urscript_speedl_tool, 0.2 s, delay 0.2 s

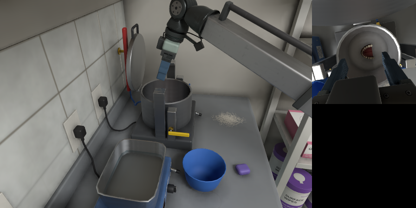R 14 316 696, -29 95 6, 20 0 98, 74. Camera 1467, -2 55 84, 100 4 0

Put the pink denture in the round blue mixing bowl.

speedl(in_tool([-0.022, 0.000, 0.154, 0.02, -0.44, 0.00]), a=5)
rq_move(53)
